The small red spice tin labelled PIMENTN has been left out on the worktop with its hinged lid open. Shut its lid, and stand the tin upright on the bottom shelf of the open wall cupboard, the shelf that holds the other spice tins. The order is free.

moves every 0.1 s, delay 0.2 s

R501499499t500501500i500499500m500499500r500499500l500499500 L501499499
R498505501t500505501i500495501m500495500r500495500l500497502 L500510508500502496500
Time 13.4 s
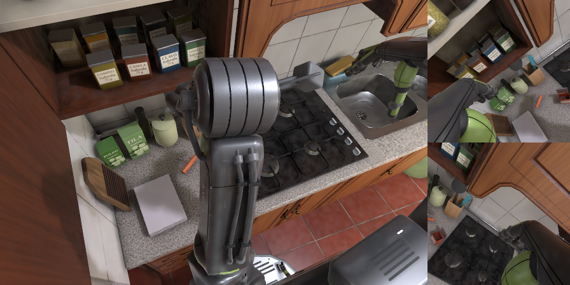C558 R572589335500600500462500592096t515488623i521606624m504606625r487607622l472604602e619603295 L492589310500600499538499407096t515512623i521394624m504394625r487393622l472396602e501605251

R495514505i500493501 L498527522501504490500
R492520508t500508501i500493501m500495500r500495500 L496539531501505486500
R490521509500499500500t500507500i500494500m500495500r500495500l500497501 L496542532501506485500
R490521509500498500500t500506500i500495500m500495500r500495500l500497502 L496543532502506485500e461522499
R492521508500497501500t500505500i500496500m500495500r500495500 L497543530502506485500e465523500
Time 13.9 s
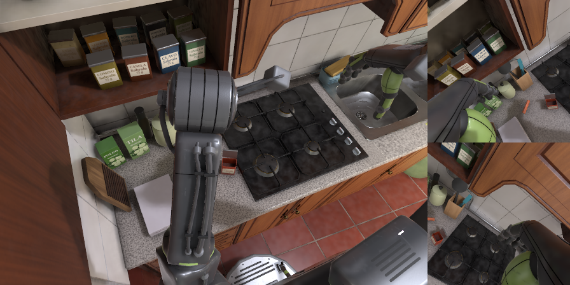C558 R568596338500600501461500592086t515497624i521596626m504600625r488600622l472601604e627604299 L492604322517598499530494405096t515512623i521394624m504394625r487393622l472396602e484612250

R493521507500495501500t500506500i500495500m500495500r500495500l500501500 L499543528502506485500e467525504
R493520507500494501500t500506500i500495500m500495500r500495500l500499501 L499544528502506485500e469528507
R492520508501494500500t500506500i500496500m500495500r500495500l501498501 L498545528502505485500e471529508
R491520509501495500500t500505500i500495500m500495500r500495500l501497501 L497546527501505485500e474530510
R491520509500495501500t500505500i500495500m500495500r500495500l500497501e507508516 L497546525501506485500e477531511
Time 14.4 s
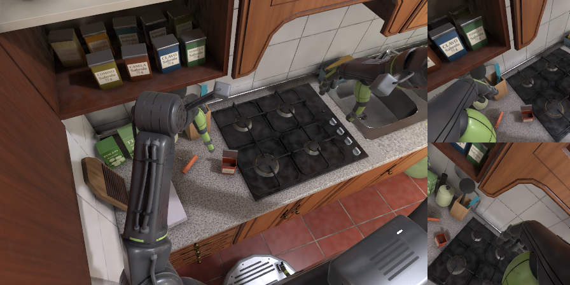C558 R563608343500600501453499588070t515506624i521589625m504592625r488592622l472598606e633607305 L491629338544590498517489402096t515512623i521394624m504394625r487393622l472396602e467626252

R492520508500494501500t500505500i500495500m500495500r500495500l500498501e506510519 L498547524502506485500e479532511
R492520508500494501500t500504500i500495500m500495500r500495500l500494503e504510519 L499548524502506485500e482533512
R492520508500495500500t500504500i500495500m500495500r500495500l500488503e502511520 L499548523501505486500
R492520509500495500500t500504500i500495500m500495500r500495500l500497501e502512519 L499549521501505486500e486540518
R492520509501494501500t500504500i500495500m500495500r500495500l500494500 L499549521502506485500e487549521
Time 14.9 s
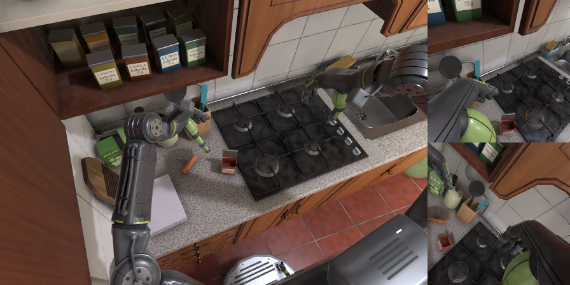C558 R557621348499600501443499582054t515513624i521580625m504583625r488583622l472587609e636612314 L491657353569572492501488401096t515512623i521394624m504394625r487393622l472396602e456643259

R492520509501494501500t500503500i500495500m500495500r500495500l500496500 L498550520502505485500e490554522
R492519508500494500500t500503500i500495500m500495500r500495500 L499551518501505486500t500499500i500501500m500501500r500501500l500501500e495556523
R491519508500495500500t500503500i500495500m500495500r500495500l500495500 L500552516501504488500t500496501i500505501m500505500r500505500l500503502e499550518
R491520509500495501500t500504500i500495500m500495500r500495500 L501552515502502491500t500495501i500507501r500505500e502543513
R492520509500494501500i500495500m500495500r500495500l500496500e500507508 L502552514503500493500t500492501i500507501m500505500r500505500e504541512
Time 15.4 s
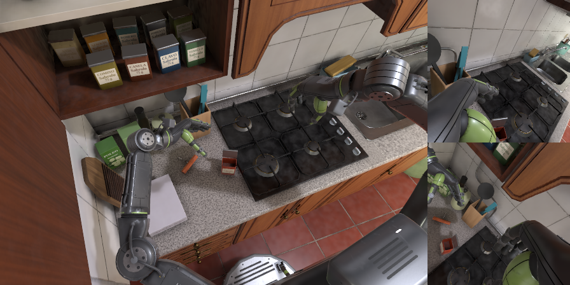C558 R552631353498600501436498577042t515517624i521573625m504576625r488576622l472582609e637617321 L491682362583554486490491401096t515510623i521397625m504395625r488395622l472397603e452671270

R493520508500494500500t500504500i500495500m500495500r500495500l500495500e498512512 L502553513502499494500m500505500r500505500l500503501e507543511
R492519508501495501500t500504500i500494500m500495500r500495500l500495500 L502551511502499494500t500498500i500501500m500501500r500505500l500504502e509539512
R491520509501495501500t500504500i500494500m500495500r500495500l500495500 L502553511503500494500t500493501i500504500m500502500r500503500e513537512
R491520509500494500500t500504500i500494500m500495500r500495500l500495500 L502553510503500494500t500499500i500499500l500499500e517539514
R491520509500494500500t500504500i500494500m500495500r500495500l500495500 L502553508502499494500t500494501i500502500m500503500l500501501e520538515
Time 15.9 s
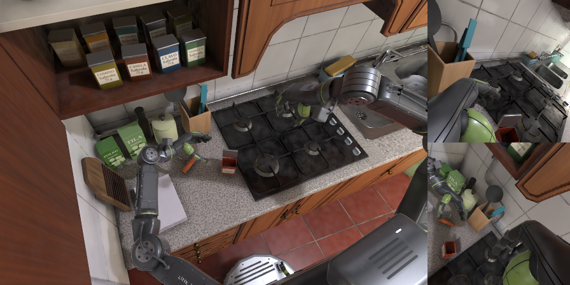C558 R547643359497600502428497569028t515523624i521564626m504568625r488568622l472574609e637622327 L491711369590543489489497401085t515502625i521404626m504401625r488403622l472402605e456693276

R494514506500496501500t500504500i500494500m500495500r500495500l500495500 L502539505502499496500t500503499i500499500m500502500e517527512
R499505502t500504500i500494500m500495500r500495500l500495500 L502516502
Rt500505500i500494500m500495500r500495500l500495500 L502501499500500500500
Rt500505500i500494500m500495500r500495500l500495500 L502497498
Rt500505500i500495500m500495500r500495500l501494500
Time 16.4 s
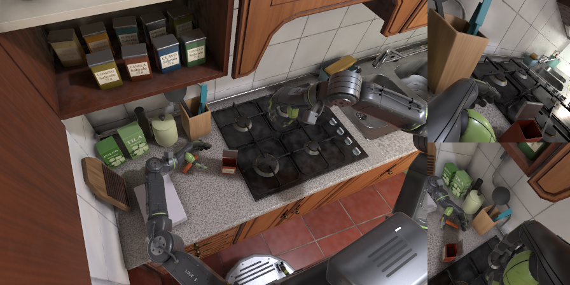C558 R544649362497600501424497565014t515529624i521555626m504560625r488560622l472566609e636625331 L492727372592537490490500401083t515502624i521404626m504404625r488403622l472403606e462704280

Rt500505500m500495500r500495500l501494500
Rt499505500m500495500r500495500l500494500
R501499499t499505500m500495500r500496500l500495500 L501497499
Rt500505500r500497500l500495500
Rt500505500l500496500
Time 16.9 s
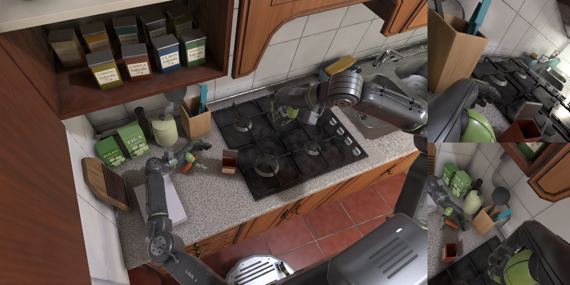C558 R544649362497600501424497565000t515537625i521551626m504552626r488552622l472557609e636625331 L492727372592537490490500401084t515503624i521404626m504404625r488403622l472403606e462704280

Rt500505500
Rt501509497i500495498m500497499
Rt502515494i499491496m500496498
Rt501511495i499493497m500497498
Rt501506498i499495498m500499499 Lt500498500m500501500r500501500l501499500
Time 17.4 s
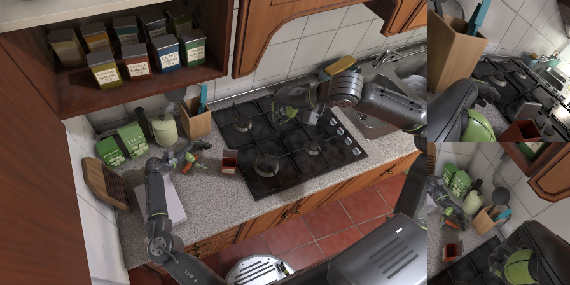C558 R544649361497600501424497565000t515542624i521551626m504549625r488551622l472553609e636625331 L492727372592537490490500401084t515503624i521404626m504404625r488403622l472403606e462704280

R496510504501497500500t501502500i500497499m500500499 L513506498t500493500i500510500m500511500r500511500l501508503
R488527512501492500500t501501499m500499500 L530517496l501509503
R483539518500489500500m500499500 L538524496t500494500i500503499m500505500r500505500l500505502
R481542519500489500500i500497499 L536523497t500495500i500503499m500502500r500502500l499501500
R481542518501489501500e487522517 L530519497t500493501i500502500m500502500
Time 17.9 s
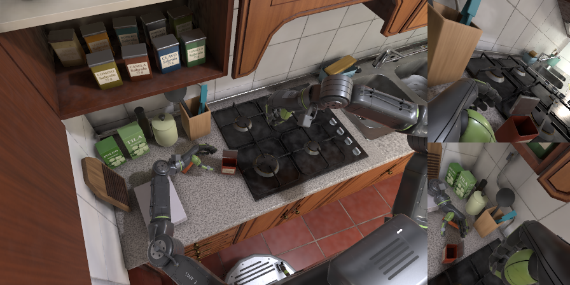C558 R539659366497600501418497557000t515541624i521551626m504549625r488551622l472553609e634631336 L502733371592537490490500401068t515496624i521413626m504413625r488413622l473413610e462709277

R482541516501489501500i500498499 L524514496t500498500i500502500m500501500r500504500l500501500
R482541515501490501500 L517508497t500494500i500504500m500502500l500502500
R482542515501490501500 L512505498t500501500i500501500m500501500r500504500l500503500
R483543515500489501500 L506503498t500495500i500503500m500502500r500505500l500506500
R483543515500489501500e482530513 L503501499t500496500i500505500m500505500r500505500l500504500
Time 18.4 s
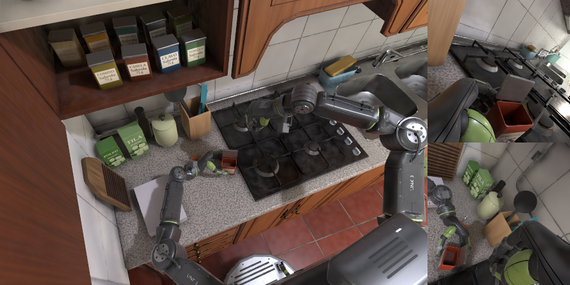C558 R528685377495600501407495537000t515541623i521551625m504549625r488551622l472553609e626644346 L514741370592537490490500401059t515490624i521416625m504415625r488417622l472415609e464715275

R484544513501489501500t501504500i499497499e481530511 Lm500505500r500505500l500504500
R485543511501489501500e480532510 Lt500496500i500505500m500505500r500505500l500504500
R486542509501490501500e481533508 Lt500496500i500505500m500505500r500505500
R488541507501491501500e482531506 Lt500496500i500505500m500505500r500505500l500504500
R492537504500494501500 Lt500496500i500504500m500505500r500505500l500504500
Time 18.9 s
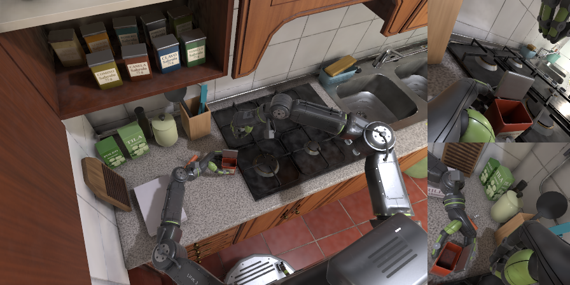C558 R519709384494600501402494518000t515541624i521551626m504549625r488551622l472553609e617661352 L514741370592537490490500401046t515484624i521424625m504423625r488425622l472422609e464715275

R495530501500497500500 Lt500496500i500504500m500505500r500505500l500504500
R497525499i500497499 Lt500501500i500504500m500505500r500502500l500504500
R498520498t500503499 Li500504500m500505500r500499500l500504500
R498513493 Lt500498500i500499500m500501500r500501500l500505500
R499506484 Lt500489499i500501500
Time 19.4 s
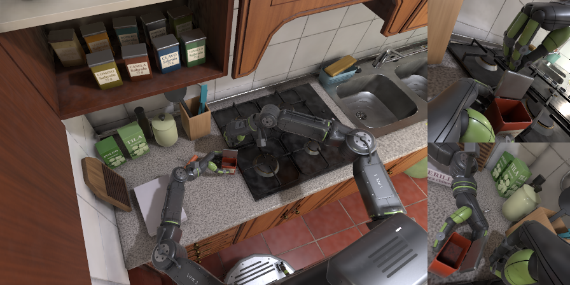C558 R516723385494600501401494514000t515541624i521552626m504549625r488551622l472553609e613671353 L514741370592537490490500401040t515484625i521429625m504429626r488429622l472428609e464715275

R499500478e504491499 Lt501482497i500505499m500501499r500502499
R499495476 Lt501480496i500509498m500504498r500503499
R499497475 Lt500483496m500505498
R499503475t501503499 Lt500482496i500510498m500506498l501502499
R499508479 Lm500506499
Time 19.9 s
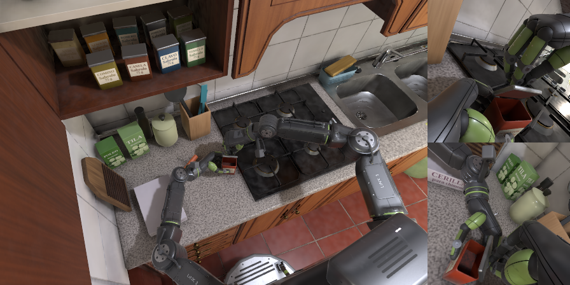C558 R514725374494600501401494514000t514541624i521551626m504549625r488551622l472553609e614667353 L514741370592537490490500401037t516481624i521428625m504429625r487429621l472431610e464715275

R500511484
R501511489t502506498i500495498 Ll500501500
R502512493t503512495i499492497m500497498
R501512496t504515494i499490496m500496498
hold
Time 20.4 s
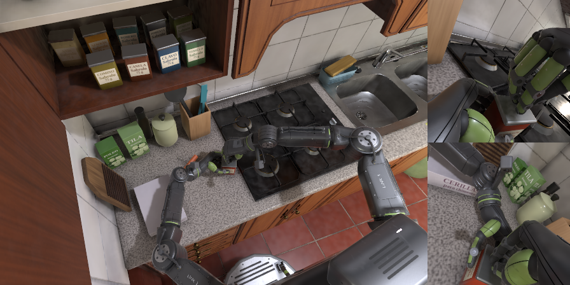C558 R514727367493600502401493514000t513544623i521551625m504550625r488551622l472553609e615666352 L514741370592537490490500401037t515482624i521430625m504430625r487430621l472431609e464715275

Rm501496498
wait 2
R507500499
R516483502e514492500
R525468507e524485499
R533463509t503513495e531486498
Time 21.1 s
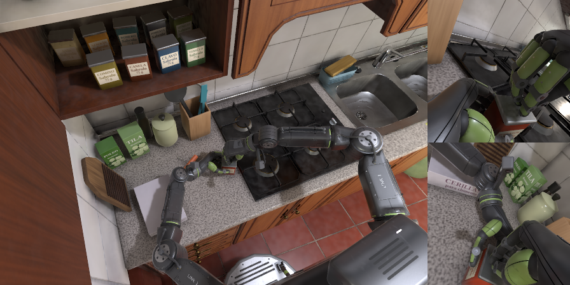C558 R516725368494600501401494514000t514544623i522550625m504550625r488551622l472553609e617665352 L514741370592537490490500401037t516482624i521430625m504430625r488430621l472431609e464715275

R539469509t503507497i499496498m500501499r499505501l499504501e535492498 L502494498e498495502
R542475510t502487502i501516503m500514502r499519502l498515503e536496497 L501487498
R543480511t502469502i501532501m500532502r500529501l500530501e536499496 L500474501500496501500
R543484512t501463502i502538500m500534501r501529499l502531498e537502494 L501462503499488501500
R545486512t500472500i499523498l502518497e535503493 L500452503498483502500
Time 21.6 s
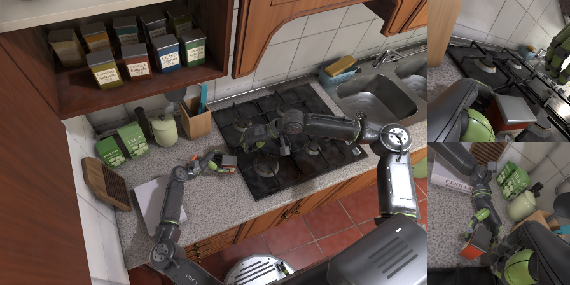C558 R537710373494600501401494514017t515533625i522565628m504565627r487568624l470570612e637660350 L514736370592538492492499400037t516482624i521430625m504430625r487430621l472431609e462711274

R546488511i498510498m500511498r500511498l501510497e534505492 L501451502498482502500
R534492507e524503493 L501452503498482501500
R515497503l500502499 L502454503498483501500
Rl500501500 L501460502498485501500
R499499500500500500500l501500500 L499469500499489500500
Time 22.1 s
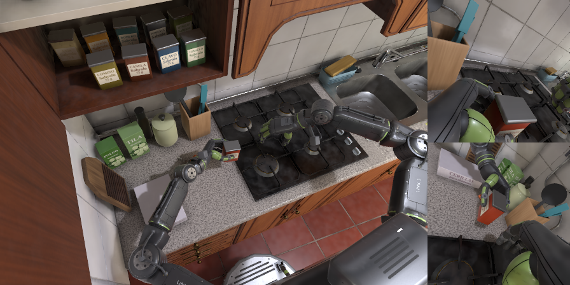C558 R556705378494600501401494514069t515505625i521589625m504589625r487589621l472591608e652661346 L514712373589542521524496403037t516482624i521430625m504430625r487430621l472431609e451688268

Rl500501500 L499477499499492500500e502457500
L501481499499493500500e506454501
R500499498 L502480499499494500500e509458503
L502479498499493500500e505476499
L501470498499489500500
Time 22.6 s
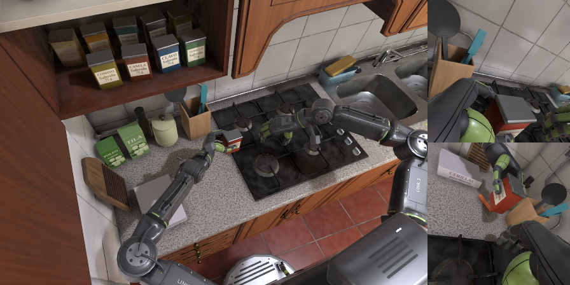C558 R555705378494600501401494514070t515504625i521589625m504589625r487589621l472592608e652661347 L514698375583543535541495409037t516482624i521430625m504430625r487430621l472431609e452662267

L499460498499485501500
L496453497499482501500
L497449495499482501500e506478498
L497450493499482501500e509471498
L495451491499482501500
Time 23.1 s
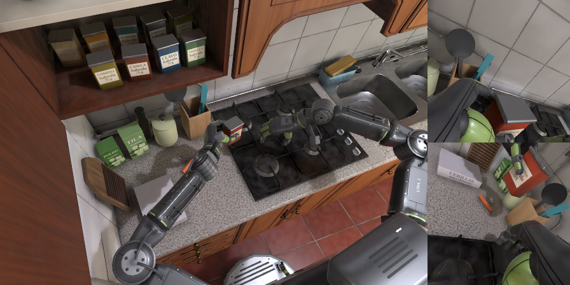C558 R555705378494600501401494514070t515504625i521589625m504589625r487589621l472592608e652661347 L512678374571545554563494423037t516482624i521430625m504430625r487430621l472431609e452657264

L492451489499481501500
L489453486499481501500
L485455483500482501500e511473492
L481457481500482501500e510474489
L477461479500482500500e509479489
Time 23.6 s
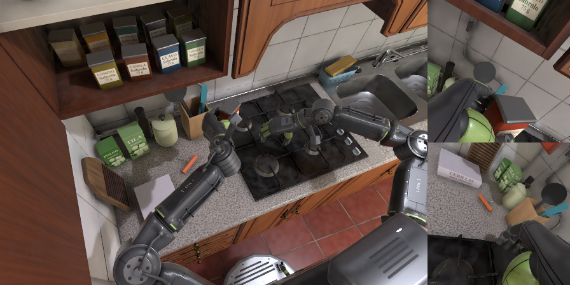C558 R555705378494600501401494514070t515504625i521589625m504589625r487589621l472592608e652661347 L505653369547548575586495449037t516482624i521430625m504430625r487430621l472431609e458642261

L474464477500482501500e507483488
L470468476500482501500e506485487
L467470476500482501500e505487488
L464473477500481501500e504490489
L463476478501481501500e504492490
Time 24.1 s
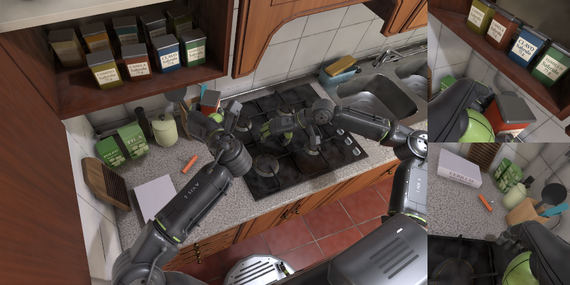C558 R555705378494600501401494514070t515504625i521589625m504589625r487589621l472592608e652661347 L489634358518548586598497481037t516482624i521430625m504430625r487430621l472431609e461633254

L461478479501482501500e503493491
L460478479501482501500e503494492
L459479480501481501500e503495495
L458480482501481501500e504495498
L457480484502482501500e504495499
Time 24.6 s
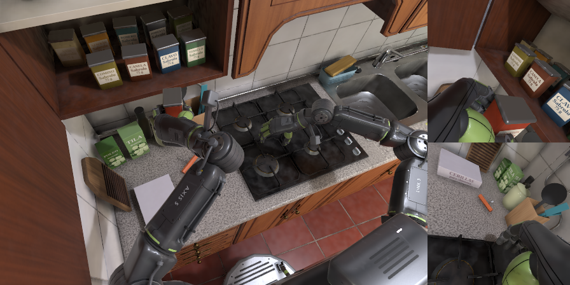C558 R555705378494600501401494514070t515504625i521589625m504589625r487589621l472592608e652661347 L465622347486547587599499516037t516482624i521429625m504430625r487430621l472431609e463629249

L457481484502482502500e504496501
R501499499 L456481485502483502500e504496503
L455481486501485501500e504497504
L454480486501490501500e501500502
L455481487e497503499
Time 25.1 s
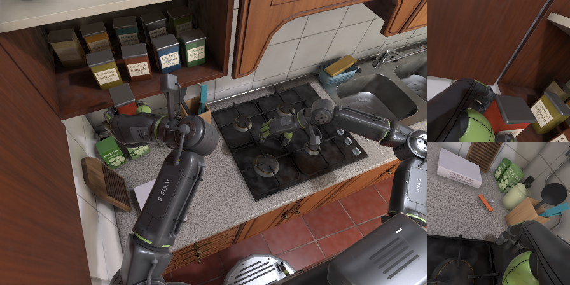C558 R555705378494600501401494514070t515504625i521589625m504589625r487589621l472592608e652661347 L437611339457544579588500548037t516482624i521429625m504430625r487430621l472431609e464627248

L469487490e497502498
L488495495
hold
hold
hold
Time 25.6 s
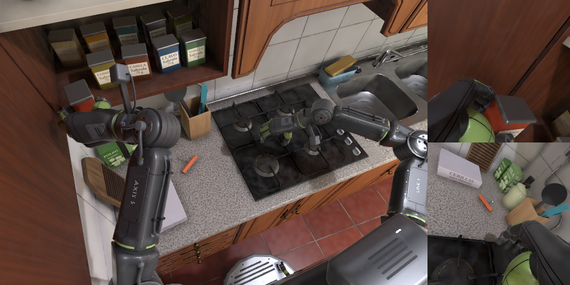C558 R555705378494600501401494514070t515504625i521589625m504589625r487589621l472592608e652661347 L426607336455543578587500549037t516482624i521429625m504430625r487430621l472431609e464628247

hold
hold
L502499498
R501499498
L502498499
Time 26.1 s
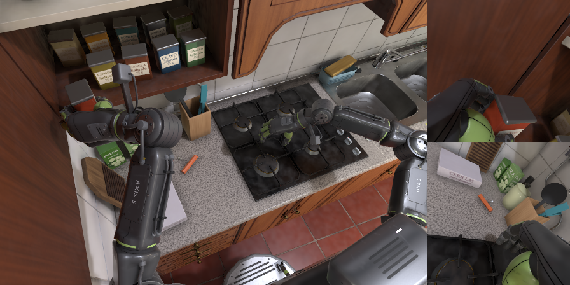C558 R555705378494600501401494514070t515504625i521589625m504589625r487589621l472592608e652661347 L426607337455543578587500549037t516482624i521429625m504430625r487430621l472431609e463628247

L502498499
hold
L496500505
L484502520501502502500
L475504533502504504500
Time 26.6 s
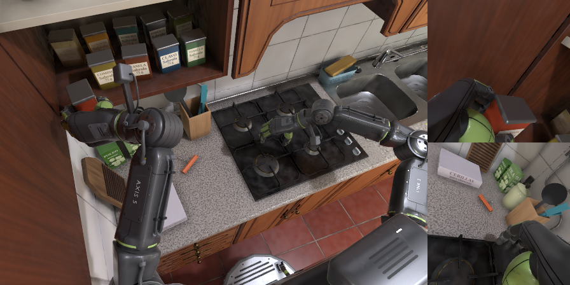C558 R555705378494600501401494514070t515504625i521589625m504589625r487589621l472592608e652661347 L425607339455543579587500549037t516482624i521429625m504430625r487430621l472431609e464628248

R500499500 L473507537502504505500t499481496i499509498r500501500l500501500
L478508533502503504500e504506526
L485507525e506504522
L492506516
L498506508
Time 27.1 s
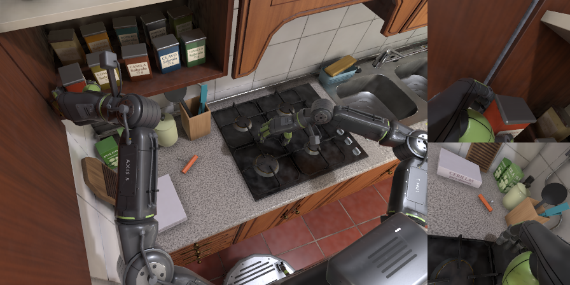C558 R555705378494600501401494514070t515504625i521589625m504589625r487589621l472592608e652661347 L413611356458539582589504544037t515482624i520429625m504429625r487430622l472431609e465632261

L500507503
L500506500
L500504499
hold
hold
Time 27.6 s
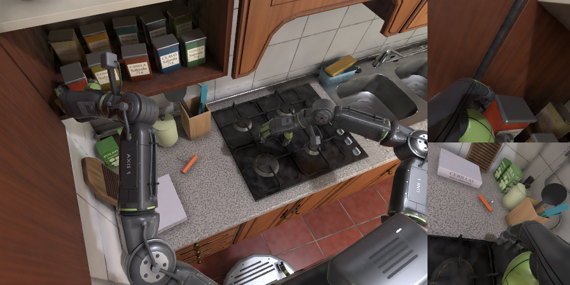C558 R555705378494600501401494514070t515504625i521589625m504589625r487589621l472592608e652661346 L413614359457538582590504544037t515481624i520429625m504429625r487430622l472431609e465633263

Lt500488498i500506499m500503499
L500500499t500498500i500501500m500501500r500501500l500501500
L500499499t500502500i500498500m500498500r500498500l500498500
Lt500504500i500496500m500496500r500496500l500496500
L501498498t500507500i500491500m500490500r500489500l500488500
L503497496t499506500i500492500m500491500l500487500
L506496489t499502500
L510495482
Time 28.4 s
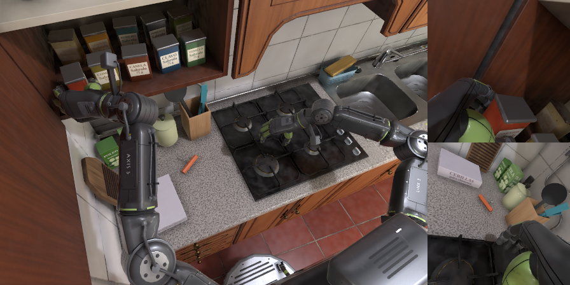C558 R555705378494600501401494514070t515504625i521589625m504589625r487589621l472592608e652661346 L413614358457538582589504544053t516489625i520421625m504420626r487420622l472420609e465633262

L517493472
L524491464t500502500i501496500m500497500r500496500l500496500e493495469
L530489461l501498500e496494468
L534487462t500504500i500495500m500496500r500495500l500496500e498494473
L538488466t500504500i500496500m500496500r500496500l500496500e500494478
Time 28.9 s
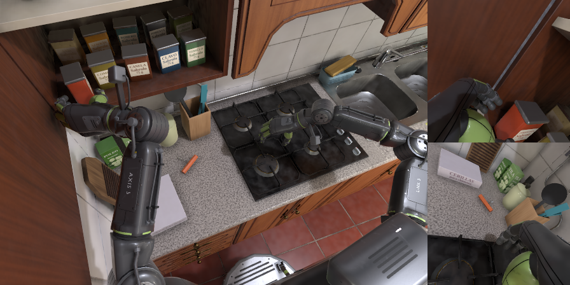C558 R555705378494600501401494514070t515505625i521589625m504589625r487589621l472592608e652661346 L422611343457538582589504545058t515490625i521416625m504416625r487416622l472414609e461632248

L538490471e502494483
L524494483t500502500e503496491
L509497494
hold
hold
